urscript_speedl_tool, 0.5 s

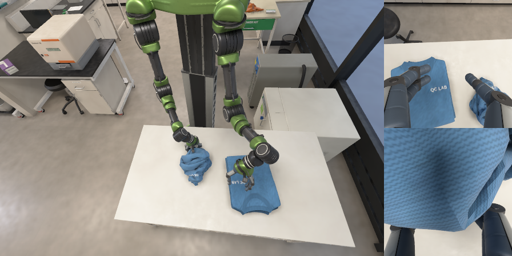R -77 1143 585, 0 100 0, -99 0 -14, 42, tips 0 -30 146, 12 29 147, -12 29 147. L 162 877 243, -14 91 -40, -96 -4 26, 66, tips 0 42 145, 12 -41 146, -12 -41 146. Base. Camera 1960, -6 83 56, 100 8 0

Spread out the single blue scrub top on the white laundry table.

speedl(in_tool([0.000, 0.000, 0.002, 0.00, 0.00, 0.00]), a=5) # right
rq_move(206) # right
set_thumb([0.000, 0.014, 0.000]) # right
set_index([0.000, -0.014, 0.000]) # right
set_middle([0.000, -0.015, 0.000]) # right
speedl(in_tool([0.000, 0.000, 0.000, 0.00, 0.00, 0.00]), a=5) # left
rq_move(121) # left
set_thumb([0.000, 0.000, 0.000]) # left
set_index([0.000, 0.000, 0.000]) # left
set_middle([0.000, 0.000, 0.000]) # left
set_base([0.000, 0.000, 0.000])
